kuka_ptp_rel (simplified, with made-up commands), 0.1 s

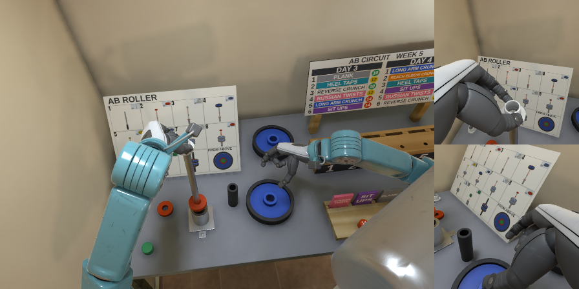R joints 35 45 -31 132 41 -73 69, 467 -133 953, 5 54 -84, 100 -6 2, 45, tips 15 5 124, 15 88 125, 6 44 74. L joints 79 27 -32 112 56 -99 78, 535 89 1185, 9 -60 -80, -99 -14 -1, 9, tips 16 -31 124, 16 -65 125, 6 -45 63. Torso joints 282. Base. Camera 140 232 1683, 54 -32 -78, -56 -83 -5

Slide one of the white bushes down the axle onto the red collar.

R: PTP_REL {A1 -5.09, A2 0.35, A3 0.76, A4 2.05, A5 -5.92, A6 0.37, A7 4.21}
R: GRIP(45.8)
L: PTP_REL {A1 -1.90, A2 0.48, A3 -0.27, A4 1.13, A5 -0.89, A6 1.02, A7 0.05}
L: GRIP(0.0)
